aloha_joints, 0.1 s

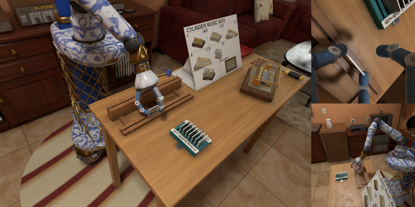R joints 39 54 52 119 -120 34 158, 593 24 63, 55 2 -84, 43 -86 26, 52, tips 0 -36 147, 27 16 146, -30 18 146. Torso joints 537. Base. Camera 977 -314 555, -56 49 -67, 61 79 7
[0.686, 0.951, 0.900, 2.074, -2.086, 0.600, 2.758, 0.37, 0.000, -0.036, 0.147, 0.027, 0.016, 0.146, -0.030, 0.018, 0.146, 0.537, 0.000, 0.000, 0.000]

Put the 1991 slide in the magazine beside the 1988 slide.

[0.686, 0.951, 0.900, 2.074, -2.087, 0.600, 2.758, 0.26, 0.000, -0.032, 0.146, 0.026, 0.015, 0.146, -0.027, 0.014, 0.145, 0.537, 0.000, 0.000, 0.000]
